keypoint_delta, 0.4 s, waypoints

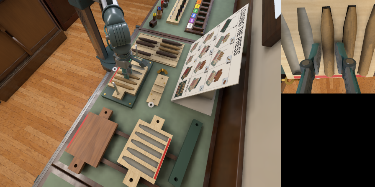R -87 524 381, 0 100 0, -39 0 -92, 23. Base. Camera 580, -4 89 45, 100 4 0

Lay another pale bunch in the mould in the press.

R511472510 B500500500
